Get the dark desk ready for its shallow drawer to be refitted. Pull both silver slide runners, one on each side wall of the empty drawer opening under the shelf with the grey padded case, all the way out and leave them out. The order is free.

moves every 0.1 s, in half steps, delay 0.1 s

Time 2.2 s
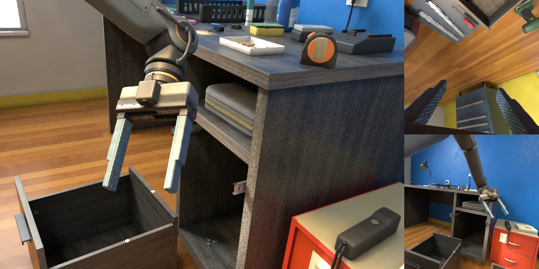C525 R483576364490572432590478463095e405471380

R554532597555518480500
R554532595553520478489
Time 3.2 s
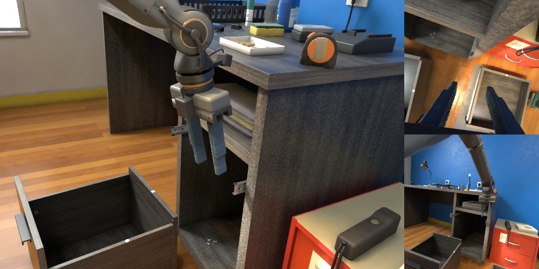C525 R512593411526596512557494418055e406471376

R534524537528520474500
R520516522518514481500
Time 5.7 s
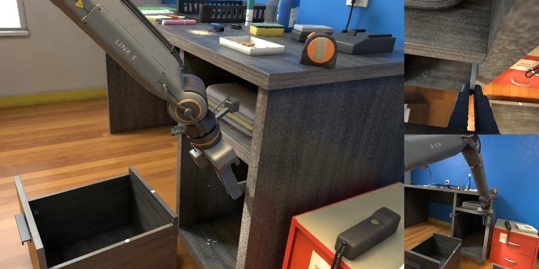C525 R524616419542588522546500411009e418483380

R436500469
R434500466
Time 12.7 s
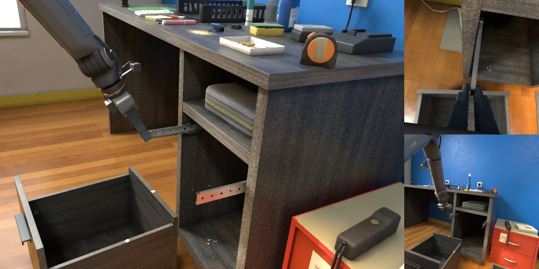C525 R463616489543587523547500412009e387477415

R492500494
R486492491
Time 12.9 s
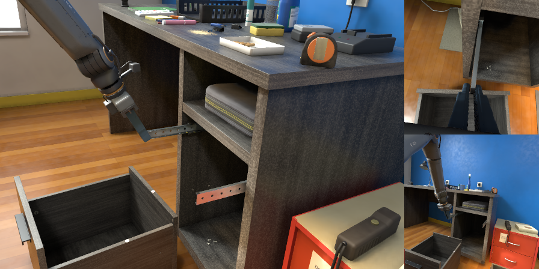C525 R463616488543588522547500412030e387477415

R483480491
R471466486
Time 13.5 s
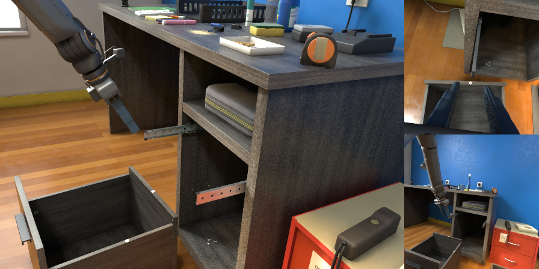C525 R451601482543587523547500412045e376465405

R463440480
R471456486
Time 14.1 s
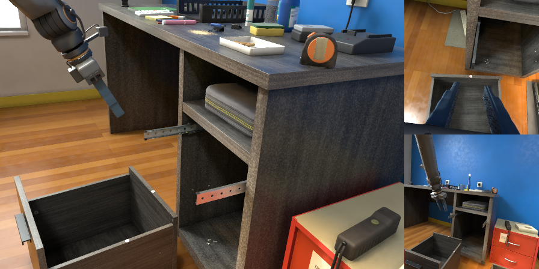C525 R445591479543588523547500412045e369459397

hold
hold
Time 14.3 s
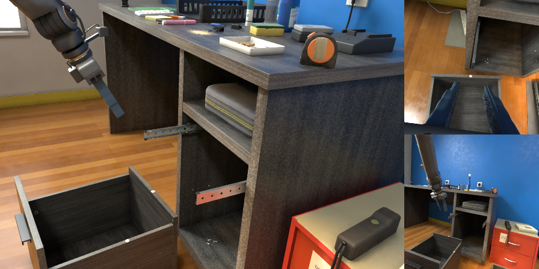C525 R445591479543588523547500412045e369459397

hold
hold
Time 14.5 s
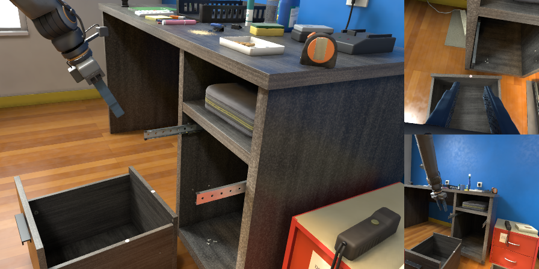C525 R445591479543588523547500412045e369459397

hold
hold
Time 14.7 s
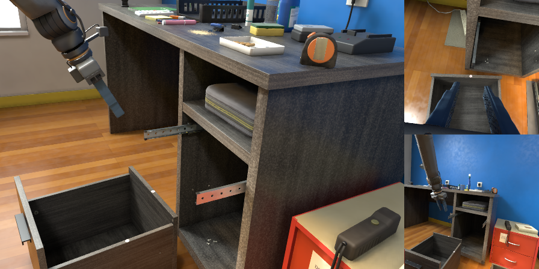C525 R445591479543588523547500412045e369459397

hold
hold
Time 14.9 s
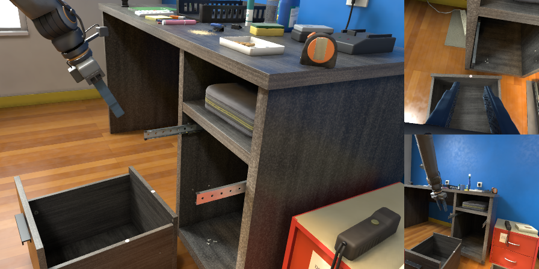C525 R445591479543588523547500412045e369459397

done
